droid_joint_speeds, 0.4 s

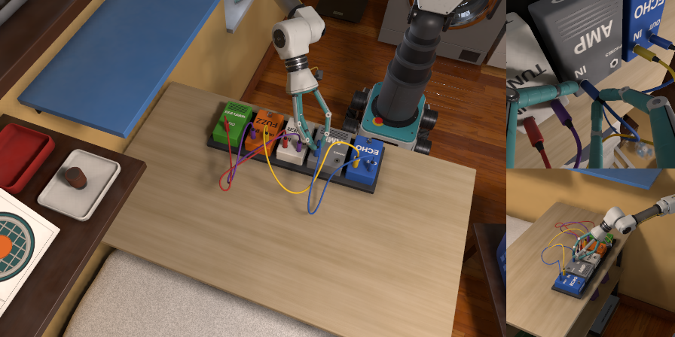R joints 88 72 -97 124 67 -38 18, 634 -210 875, 51 45 -73, 54 49 68, 25, tips 0 -25 200, 9 15 202, -7 14 201. Torso joints 282. Base. Camera 1330 -92 1842, -49 -21 -84, -37 93 -2

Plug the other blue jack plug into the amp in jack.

[0.06, -0.02, 0.05, 0.01, 0.08, -0.08, 0.00, 0.91, 0.000, 0.000, 0.000, 0.006, 0.009, 0.003, -0.007, 0.012, 0.003, 0.000, 0.000, 0.000, 0.000]
